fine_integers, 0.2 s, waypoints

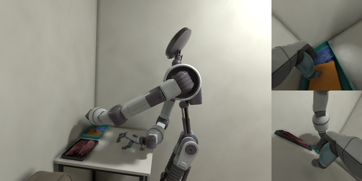R 427 42 63, 69 -20 -70, 67 -20 72, 44, tips 21 26 154, 30 90 155, 6 90 155. L 759 -257 54, 12 -27 -95, -14 95 -29, 53, tips 21 -21 153, 30 -95 154, 6 -95 154. Base. Camera 112 1401 704, 16 -98 -14, -98 -17 6
42687,4151,6301,19492,14565,6233,4382,2083,2586,15358,3002,9016,15483,588,9000,15464,75872,-25749,5423,-2306,30026,-4315,5302,2147,-2128,15336,2987,-9477,15448,570,-9463,15448,0,0,0

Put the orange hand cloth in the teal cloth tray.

42664,4154,6359,19489,14564,6233,4415,2096,2563,15360,2997,9042,15480,591,9005,15461,74811,-24295,10849,-2271,30022,-4130,5486,2147,-2026,15336,2983,-9486,15445,575,-9473,15444,-40,2,0
